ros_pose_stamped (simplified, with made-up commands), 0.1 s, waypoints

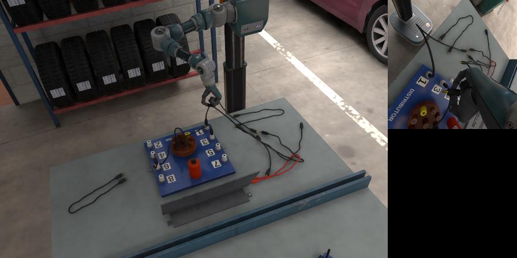R 439 -387 194, 14 -54 -83, 11 84 -53, 1, tips 12 36 105, 20 60 107, 7 45 62, -10 43 56, -22 42 51. Base. Camera 1709 -775 1283, -71 17 -68, 32 94 -9
pose: {position: {x: 0.4391, y: -0.3870, z: 0.1943}, orientation: {x: 0.032, y: 0.956, z: -0.280, w: 0.082}}
gripper: {position: 0.0013}
thumb: {thumb_x: 0.0117, thumb_y: 0.0364, thumb_z: 0.1049}
index: {index_x: 0.0197, index_y: 0.0601, index_z: 0.1067}
middle: {middle_x: 0.0066, middle_y: 0.0453, middle_z: 0.0624}
ring: {ring_x: -0.0104, ring_y: 0.0430, ring_z: 0.0562}
little: {little_x: -0.0220, little_y: 0.0419, little_z: 0.0508}
base: {forward: 0.0000, left: 0.0000, turn_left: 0.000}

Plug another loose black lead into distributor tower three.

pose: {position: {x: 0.4459, y: -0.3913, z: 0.1991}, orientation: {x: 0.104, y: 0.939, z: -0.303, w: 0.121}}
gripper: {position: 0.0008}
thumb: {thumb_x: 0.0169, thumb_y: 0.0509, thumb_z: 0.0969}
index: {index_x: 0.0213, index_y: 0.0445, index_z: 0.0971}
middle: {middle_x: 0.0066, middle_y: 0.0445, middle_z: 0.0631}
ring: {ring_x: -0.0107, ring_y: 0.0425, ring_z: 0.0560}
little: {little_x: -0.0210, little_y: 0.0402, little_z: 0.0521}
base: {forward: 0.0002, left: -0.0001, turn_left: 0.001}
